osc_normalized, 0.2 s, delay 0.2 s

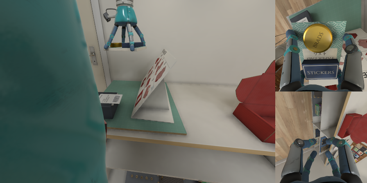R 403 -280 996, 54 24 -80, 82 5 57, 38, tips 0 -26 123, 26 0 123, 0 26 123, -26 0 123. L 296 471 1101, 0 0 -100, 19 98 0, 126, tips 0 73 122, 84 0 118, 0 -79 119, -76 0 120. Base. Head 60 30. Camera 121 78 1133, 43 75 -50, 87 -50 0

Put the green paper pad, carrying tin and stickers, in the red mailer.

[0.000, 0.000, 0.000, 0.000, 0.000, 0.000, 0.39, 0.000, 0.000, 0.000, 0.000, 0.000, 0.000, 0.000, 0.000, 0.000, 0.000, 0.000, 0.000, 0.063, -0.223, 0.072, -0.007, 0.007, -0.078, -0.95, 0.000, 0.007, -0.001, 0.006, -0.006, -0.006, 0.000, 0.000, 0.000, 0.007, 0.000, 0.000, 0.000, 0.000, 0.000, 0.000, 0.000]
